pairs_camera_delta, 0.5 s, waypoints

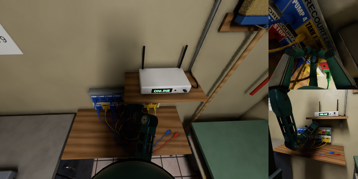R -1 71 767, -5 -49 87, 86 -47 -21, 5, tips 0 -15 151, -1 -1 147, -13 8 151. Base. Camera 1678, 0 -69 -73

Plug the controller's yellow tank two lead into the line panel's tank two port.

position x=+0 y=+1 z=+0 rotation rx=+0.3 ry=+0.0 rz=+0.0 grip=-5 thumb thumb_x=+0 thumb_y=+2 thumb_z=-2 index index_x=+8 index_y=+4 index_z=+1 middle middle_x=+5 middle_y=-3 middle_z=-3 | base forward=+0 left=+0 turn_left=+0.0
